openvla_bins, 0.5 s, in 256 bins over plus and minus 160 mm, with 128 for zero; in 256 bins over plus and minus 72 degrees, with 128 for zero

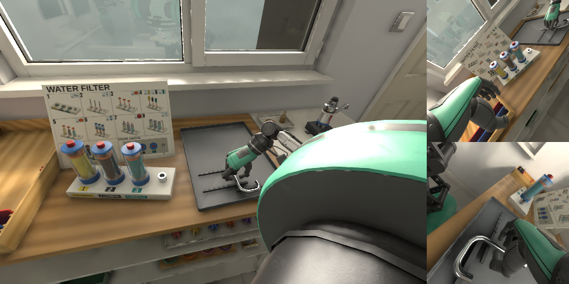R 81 137 659, -5 77 64, -96 13 -24, 12, tips 17 28 107, 17 66 107, 6 43 74, -10 40 66, -22 39 60. L -452 113 263, -4 77 64, -16 62 -76, 50, tips 15 -14 124, 21 -79 125, 4 -79 125, -12 -80 122, -27 -82 109. Base. Head -45 37. Camera 540, 5 -77 -64

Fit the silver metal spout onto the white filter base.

128 131 131 128 128 128 19 128 133 127 129 124 129 128 128 128 128 128 128 128 128 128 128 128 128 128 128 128 133 128 128 128 128 128 128 128 128 128 128 128 128 128 128 128 128 128 128 128 128
